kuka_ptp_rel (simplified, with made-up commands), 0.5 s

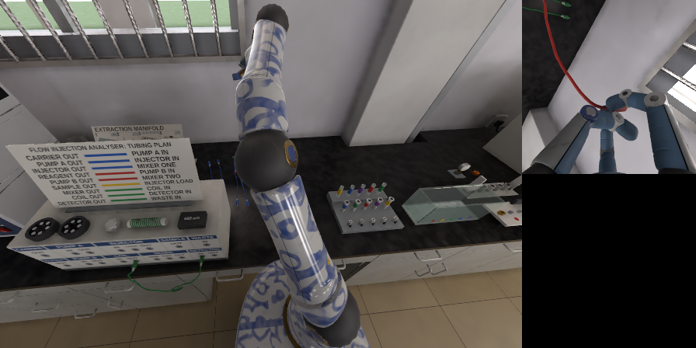R joints -45 35 -71 58 53 60 -23, 717 106 512, 76 12 -64, 64 10 77, 14, tips 0 28 103, 8 0 128, -8 0 128. Torso joints 544. Base. Head -5 47. Camera 19 144 748, 68 -6 -73, -9 -100 0

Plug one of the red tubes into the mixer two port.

PTP_REL {A1 -2.32, A2 -2.68, A3 -4.40, A4 0.95, A5 0.32, A6 -0.80, A7 -0.50}
GRIP(13.5)
SET_torso({t1 1.5})
